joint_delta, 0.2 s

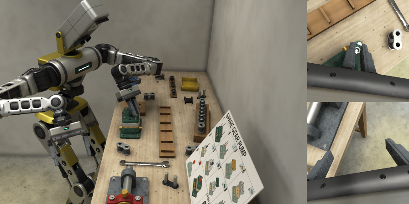R joints 105 90 -101 129 -121 79 69, 415 -409 133, 52 -27 -81, -46 -89 0, 110. L joints 79 22 -77 123 -128 97 79, 416 3 124, 54 -14 -83, -25 -97 0, 12. Torso joints 350. Base. Camera 1094 -1014 826, -44 77 -47, 86 51 2

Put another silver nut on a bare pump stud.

R500500500500500500500501 L499501499500499499500488 B500500500
